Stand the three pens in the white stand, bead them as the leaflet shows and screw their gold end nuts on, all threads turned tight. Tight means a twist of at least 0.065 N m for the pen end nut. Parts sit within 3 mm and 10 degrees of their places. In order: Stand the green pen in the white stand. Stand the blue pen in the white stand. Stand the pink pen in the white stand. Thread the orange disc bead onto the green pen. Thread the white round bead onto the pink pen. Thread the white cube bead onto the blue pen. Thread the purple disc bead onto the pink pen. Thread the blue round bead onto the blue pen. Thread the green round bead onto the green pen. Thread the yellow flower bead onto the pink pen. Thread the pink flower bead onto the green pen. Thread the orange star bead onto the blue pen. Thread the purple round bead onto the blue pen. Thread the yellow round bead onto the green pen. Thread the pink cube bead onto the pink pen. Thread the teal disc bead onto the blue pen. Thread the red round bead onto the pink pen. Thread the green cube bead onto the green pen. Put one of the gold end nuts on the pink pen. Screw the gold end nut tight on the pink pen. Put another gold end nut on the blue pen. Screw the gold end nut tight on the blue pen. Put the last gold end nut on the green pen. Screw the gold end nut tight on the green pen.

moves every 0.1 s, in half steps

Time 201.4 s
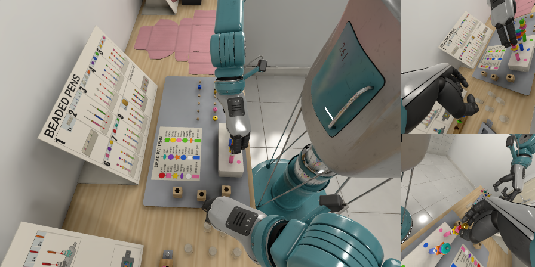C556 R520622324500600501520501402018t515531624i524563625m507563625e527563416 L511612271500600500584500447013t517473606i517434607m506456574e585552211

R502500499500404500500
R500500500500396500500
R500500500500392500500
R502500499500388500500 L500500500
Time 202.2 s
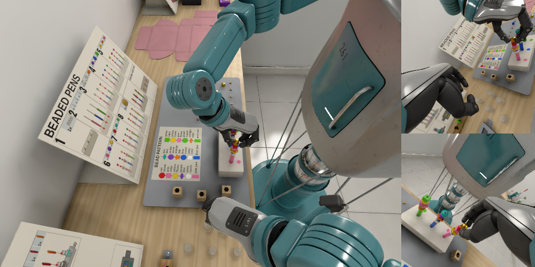C556 R521621323501600499600499500013t515533624i524561625m507560626e532565379 L511612270500600500585500447013t517473606i517434607m506456574e585552211

Rt500503500i500495500m500494500
Rt500499500i500495500m500494500
R499500498501500502500t501500500i500499500m500499500
Rt501505498i499499499m500499498
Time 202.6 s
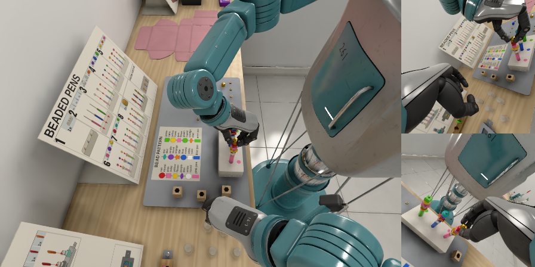C556 R521621324500600500600500501010t515532625i524557626m507555626e532565379 L511612271500600500584500446013t517473606i517434607m506456574e585552211

Rt501510498i499499499m499499498
Rt500509498i499498499
Ri499496499m500497499
hold
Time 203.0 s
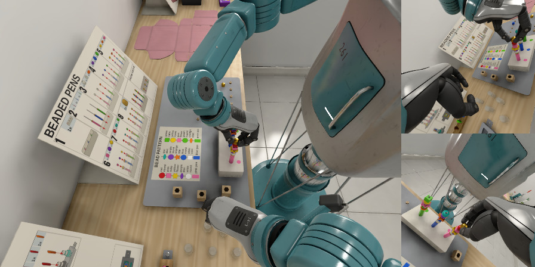C556 R521621324500600500600500501008t515535624i524559626m506556625e532565379 L511612271500600500584500447013t517473606i517434607m506456574e585552211

Ri499495498
R500500500500512500500t500507498m500496498e494496514
R500500500500554500500
R498500501500592500500t500508498
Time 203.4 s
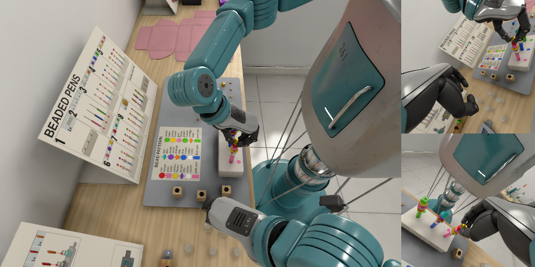C556 R521621323499600500599501485007t515535624i523558625m507556625e530565384 L511612270500600501584500447013t517473606i517434607m506456574e585552211

R499500503500608500500t501509498i499495499e481514622
R501500502500612500500t501510497
R500500500497614499500
R500500500497610499500m499495498e501484596
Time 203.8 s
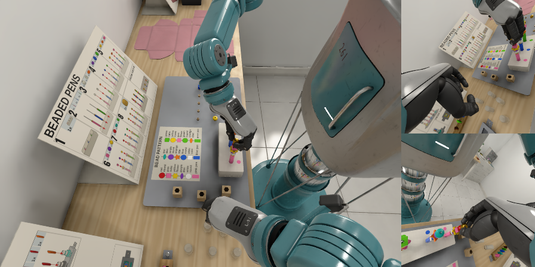C556 R521621324499600502566502425007t514535624i523558625m507556625e527567408 L511612271500600501584500446013t517473606i517434607m506456574e585552211

R501500502497598499500
R503500501497588499500
R502500499497582499500e502486530
R502500499500580500500
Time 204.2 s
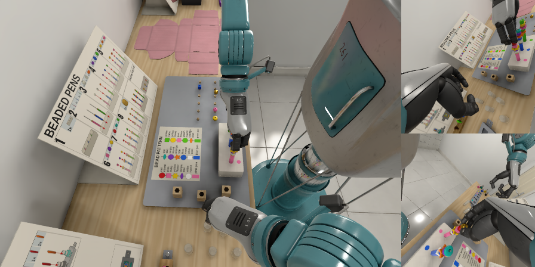C556 R521621324500600501495501400007t514535624i523558626m506556625e527562419 L511612271500600501584500447013t517473606i517434607m506456574e585552211

R502500499500580500500
R500500500498590501500
R499500498498602501500
R499500498498610501500
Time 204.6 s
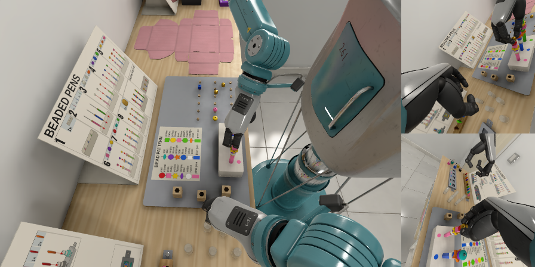C556 R521621324500600501435501424007t514535624i523558626m506556625e528567416 L511612271500600500584500446013t517473606i517434607m506456574e585552211

R499500498500612500500
R499500498500614500500e510534403
R499500498501612502500t502509497m500496498
R502500499503580501500t501504499i500498499m500498499
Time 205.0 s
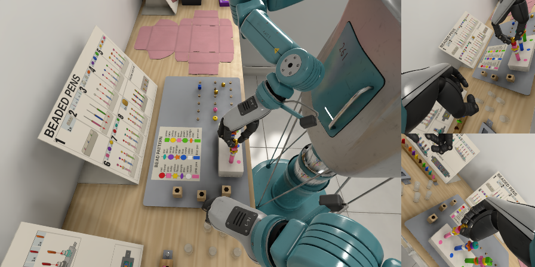C556 R521621324500600499400500495007t514535624i523558626m506556625e530575397 L511612271500600500584500447013t517473606i517434607m506456574e585552211

R503500501503536501500t500499500i500501500m500501500
R501500502t500499500
Rt500498500i500502500m500502500
R500500500502468499500t500498500i500502500m500502500
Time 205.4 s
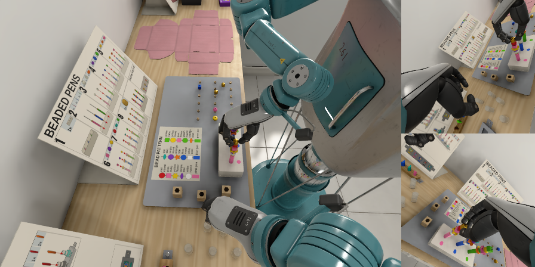C556 R521621324500600500401500511011t514533624i524559626m506558625e531577393 L511612271500600500584500446013t517473606i517434607m506456574e585552211

R500500500502424499500t500497500i500504500m500504500e482472567
R499500503500396500500i500504500m500504500
R501500502499388498500t501499500m500504500e489462598
R502500499499388498500i500501500
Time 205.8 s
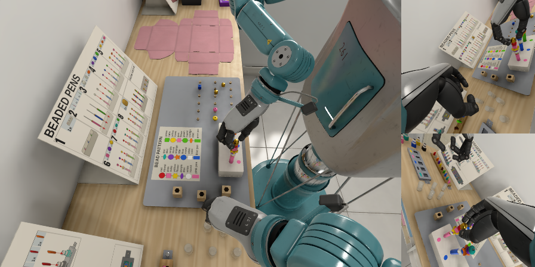C556 R521621324500600501415501448018t514530624i524563626m506562625e528570409 L511612271500600500584500446013t517473606i517434607m506456574e585552211

R502500499499388498500
R500500500499396498500e496448545
R498498501497410499500
R496496500497422499500
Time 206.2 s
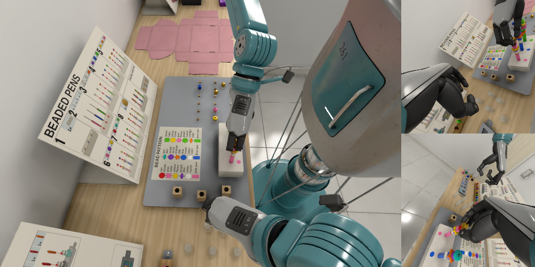C556 R521621324500600501473501404018t515530624i524564626m506563625e527561419 L511612271500600500584500447013t517473606i517434607m506456574e585552211

R497498499499424498500
R497498499499424498500
R499498498498422501500e501542470
R500500500500412500500
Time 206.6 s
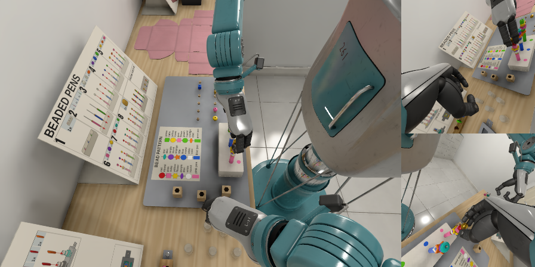C556 R521621324500600501528501404018t515530624i524564626m506563625e527563415 L511612271500600500584500447013t517473606i517434607m506456574e585552211

R502502499500400500500
R501500497500392500500
R501500497500390500500
R500498500500388500500
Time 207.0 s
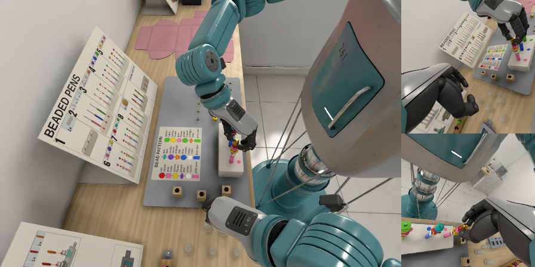C556 R521621324500600500586500449018t515530624i524564626m506563625e528567396 L511612271500600500585500447013t517473606i517434607m506456574e585552211

R500500500503390501500t500502500i500498500m500498500e527476375
R500500500503424501500t500505500i500494500m500495500
R500500500502468504500m500495500
R497502504502492504500t500505500i500494500m500495500
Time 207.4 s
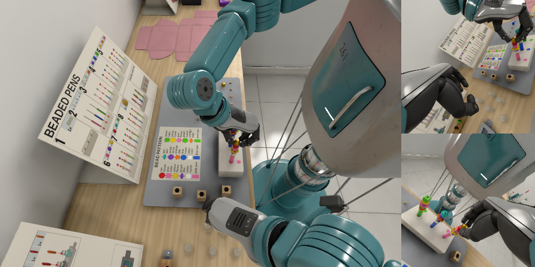C556 R521621323501600499600499501011t515534624i524559626m506560625e532564379 L511612270500600500584500447013t517473606i517434607m506456574e585552211

Rt500499500i500494500m500495500
Rt500501499i500498499m500499499
Rt501506498i499498498m500498498
Rt501512496i499498498m500498498
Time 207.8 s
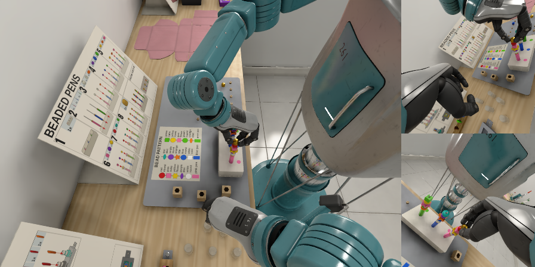C556 R521621324500600500600500502009t515533625i524556626m506557625e532564379 L511612271500600500584500447013t517473606i517434607m506456574e585552211

R500500500t501513497i499496499m500496499
Rt501511497i499495499m500496498
Rt501509497m500495498
Ri499494498
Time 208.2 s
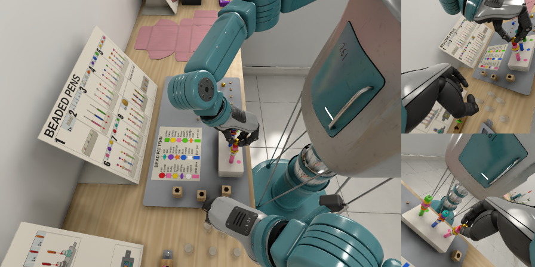C556 R521621324500600500600500502007t515536624i524557626m507558625e532564379 L511612271500600500584500447013t517473606i517434607m506456574e585552211

R500500500500514500500
R500500500500554500500
R498500501500592500500e476514604
R499500503500610500500
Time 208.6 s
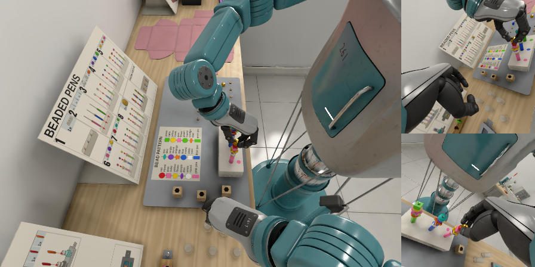C556 R521621324499600501594501467007t515535624i524556625m507558625e529566390 L511612271500600501584500446013t517473606i517434607m506456574e585552211

R501500502500612500500
R500500500497612499500e496496612
R500500500497608499500
R501500502497598499500
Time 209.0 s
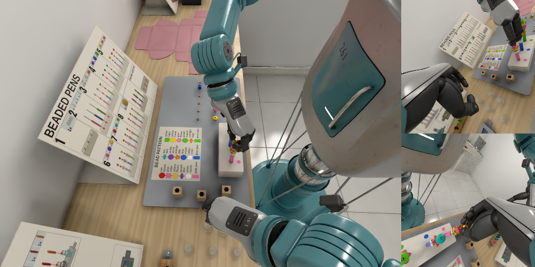C556 R521621324499600501541502409007t515535624i524556625m507558625e527565412 L511612271500600501584500446013t517473606i517434607m506456574e585552211

R503500501497588499500
R502500499498582501500e501484529
R502500499500580500500
R500500500499580498500
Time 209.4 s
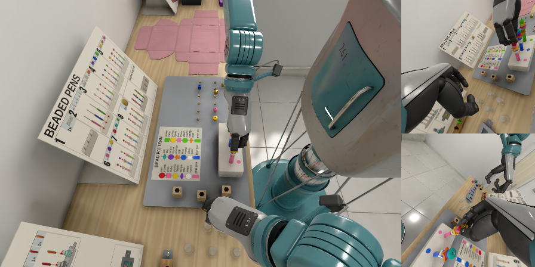C556 R521621324500600501481501402007t515535624i524556625m507558625e527562419 L511612271500600501584500446013t517473606i517434607m506456574e585552211

R500500500497590499500
R499500498498604501500
R499500498500612500500
R499500498500612500500
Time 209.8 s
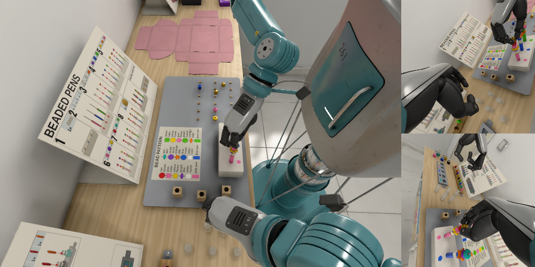C556 R521621324501600500421501439007t515535624i524556625m507558625e528570412 L511612271500600500584500447013t517473606i517434607m506456574e585552211

R499500498501612502500e510532403
R500500500503612501500i499496498
R502498499503580501500t501504499i499498499m500498499
R502498499503536501500t500499500i500501500m500501500
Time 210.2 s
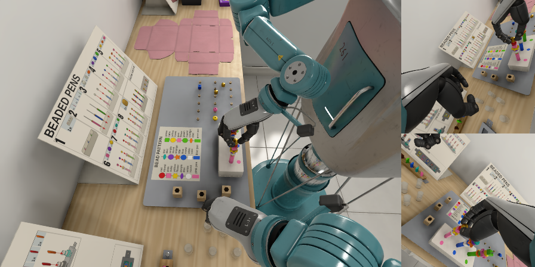C556 R521621324501600499400501503007t515535624i524556625m507558625e531576394 L511612271500600500584500447013t517473606i517434607m506456574e585552211

Rt500499500
Rt500499500i500502500m500502500
R500502500500468500500t500498500i500502500m500502500
R500502500500422500500t500497500i500504500m500503500e481472570
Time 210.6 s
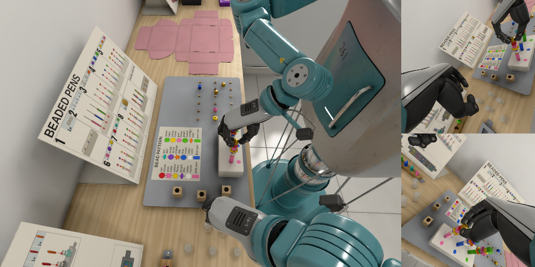C556 R521621324500600500400500509011t515533624i524558625m507560625e531576395 L511612271500600500584500446013t517473606i517434607m506456574e585552211

R499500503500396500500i500503500
R501500502500388500500t500499500i500504500m500502500
R503500501499386498500e496462585
R503500501501388497500
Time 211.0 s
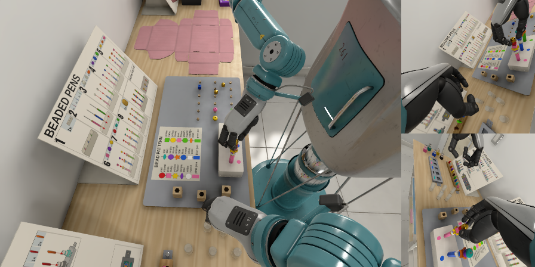C556 R521621324500600501427501431017t515531624i524563625m507563625e528569413 L511612271500600501584500446013t517473606i517434607m506456574e585552211

R500498500499398498500e495446543
R497498499497412499500
R497498499497420499500t501499500
R497498499499424498500
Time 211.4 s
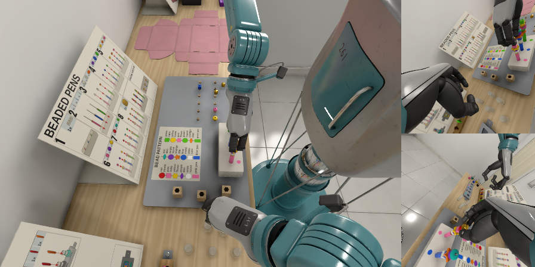C556 R521621324500600501486501401018t515531624i524563625m507563625e527560418 L511612271500600500584500447013t517473606i517434607m506456574e585552211

R497498499499424498500
R499498498498422501500e503540470
R500500500498412501500
R500500500500400500500
